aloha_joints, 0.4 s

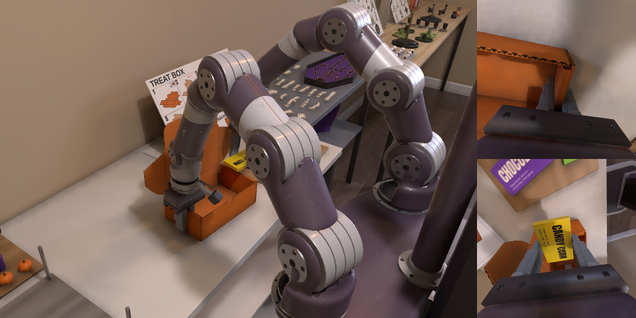R joints -5 28 14 94 14 44 -93, 483 -118 921, 0 17 -99, -100 4 1, 57. L joints -12 39 13 100 -2 24 15, 476 108 823, 8 0 -100, -2 100 0, 13. Torso joints 655. Base. Camera -140 624 1526, 55 -64 -53, -74 -67 4
[-0.201, 0.687, 0.228, 1.737, -0.038, 0.413, 0.255, 0.14, -0.080, 0.497, 0.239, 1.634, 0.238, 0.769, -1.618, 0.60, 0.655, 0.000, 0.000, 0.000]

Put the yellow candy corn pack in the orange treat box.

[-0.202, 0.688, 0.228, 1.736, -0.040, 0.414, 0.258, 0.10, -0.295, 0.611, 0.264, 1.552, 0.266, 0.684, -1.492, 0.50, 0.655, 0.000, 0.000, 0.000]
